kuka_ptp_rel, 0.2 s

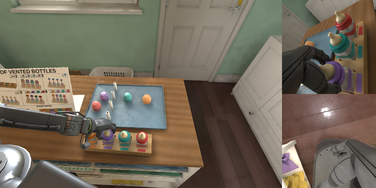R joints 0 27 -72 35 -28 11 -128, 181 -242 505, 47 69 -56, -40 -40 -83, 81, tips 13 -10 103, 18 89 104, 3 90 105, -11 90 102, -24 88 86. L joints 66 86 -117 127 15 -23 54, 334 285 864, 0 0 -100, -86 51 0, 47, tips 12 -10 104, 20 -69 105, 5 -69 105, -8 -34 52, -18 -33 46. Torso joints 800. Base. Head 22 48. Camera 123 30 1469, 62 25 -74, 38 -93 0

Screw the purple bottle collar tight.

R: PTP_REL {A1 0.02, A2 0.04, A3 -0.08, A4 0.07, A5 0.00, A6 -0.04, A7 0.08}
L: PTP_REL {A1 4.67, A2 0.02, A3 -3.50, A4 -2.38, A5 16.77, A6 5.92, A7 -22.63}
L: GRIP(31.8)
L: SET_little({little_x 0.1, little_y -0.1, little_z -1.1})
